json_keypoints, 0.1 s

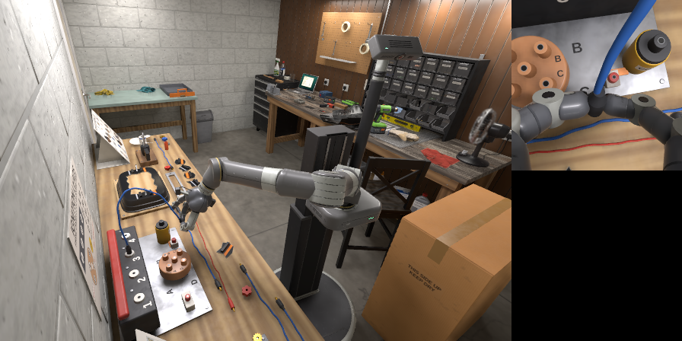R -51 -676 154, -7 -54 -84, -100 8 3, 10, tips 0 -18 157, 30 95 176, 0 15 159, -30 95 176. Base. Camera 789 -747 867, -79 36 -49, 38 92 5
{"arm": {"points": [-42.4, -611.5, 254.8, -36.6, -677.2, 153.4, -66.1, -674.7, 154.5], "thumb": [0.0, -18.1, 157.3], "index": [30.3, 94.7, 176.1], "middle": [0.0, 14.8, 159.3], "ring": [-30.3, 95.0, 176.5]}, "base": [0.0, 0.0, 0.000]}

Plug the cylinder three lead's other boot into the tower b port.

{"arm": {"points": [-1.5, -625.1, 250.8, -6.2, -704.4, 160.3, -26.0, -701.7, 161.3], "thumb": [0.0, -0.9, 147.0], "index": [30.3, 95.5, 176.0], "middle": [0.0, -13.4, 141.1], "ring": [-30.3, 95.3, 176.0]}}
